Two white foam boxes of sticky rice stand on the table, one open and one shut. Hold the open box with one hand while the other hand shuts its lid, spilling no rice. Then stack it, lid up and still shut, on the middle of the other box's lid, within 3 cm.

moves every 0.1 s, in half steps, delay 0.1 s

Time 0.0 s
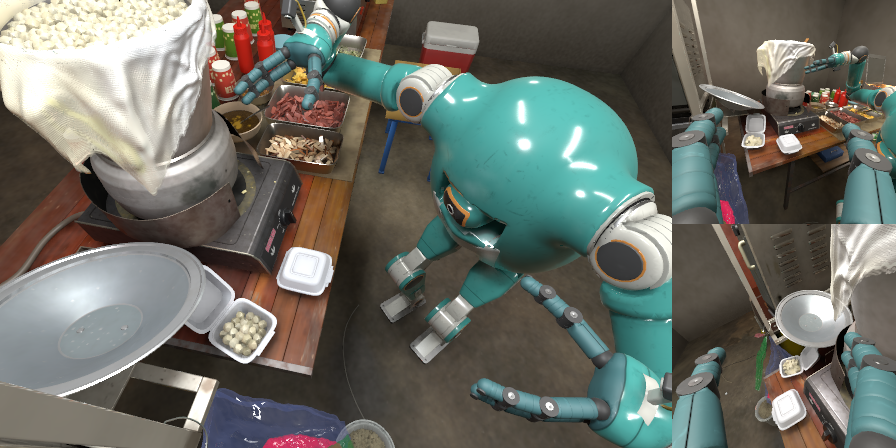C554 R473584374455530416420527553126t500425646i512574647m488574647e489624471 L550595280418506558558498582126t500575645i512426647m488426647e633656256

hold
R500496500 L500502500
R501488501e504488504 Le503500508
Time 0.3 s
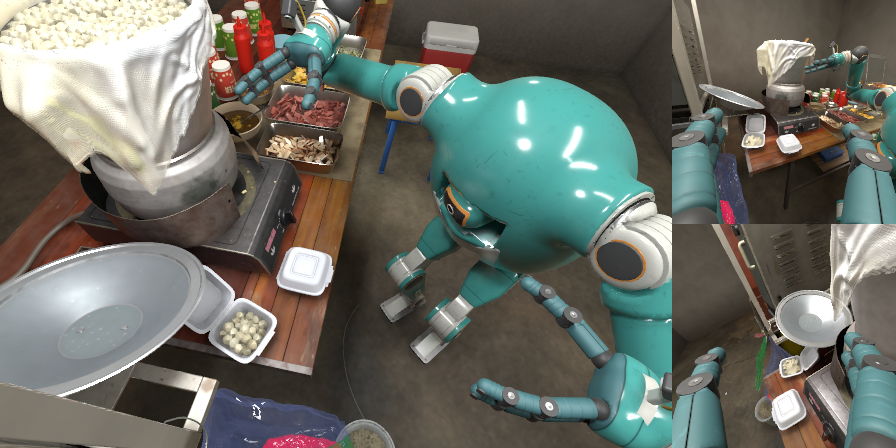C554 R473584374455530416420527553126t500425646i512574647m488574647e489623471 L550595280418506558558498582126t500575645i512426647m488426647e633656256

R501480501e507476507 Le505496515
R501472501e509468508 Le506494522
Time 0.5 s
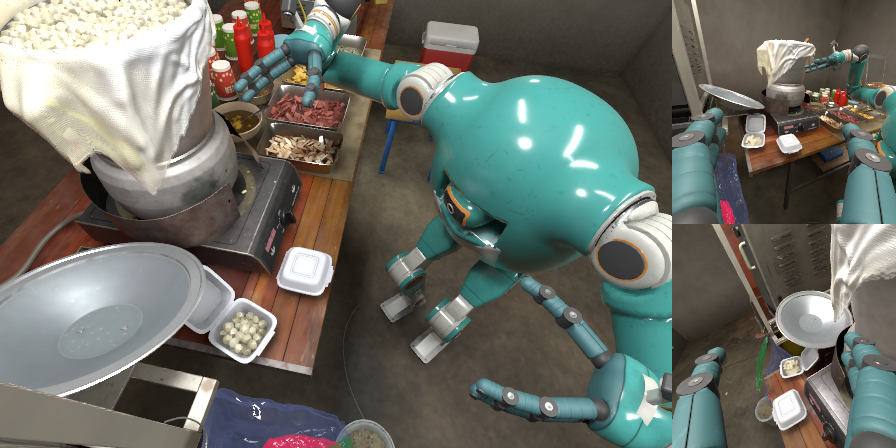C554 R473582374455530416419527553126t500425646i512574647m488574647e489622471 L550595280418506558558498582126t500575645i512426647m488426647e633656256

R500468500e507464507 Le508492527
R500464500499500501500e507460507 Le509490528
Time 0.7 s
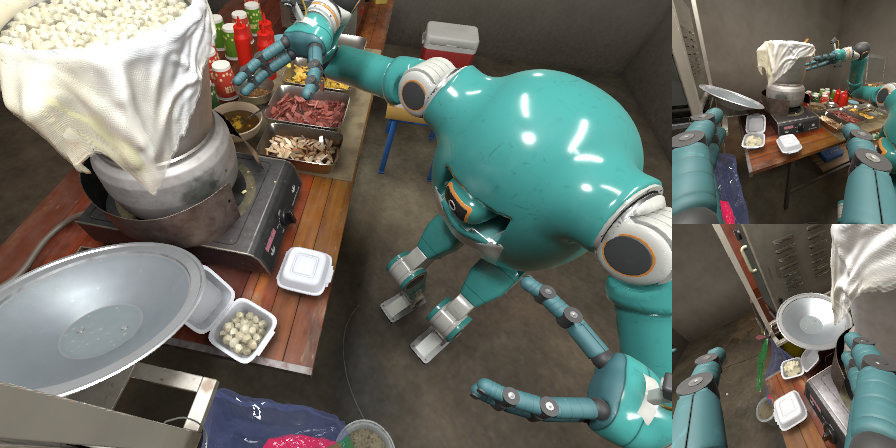C554 R473578374455530416419527553126t500425646i512574647m488574647e490616472 L550595280418506558557498582126t500575645i512426647m488426647e634655260

R500464500e507460507 Le509488528
R500466500e507462507 L500500500e508488530
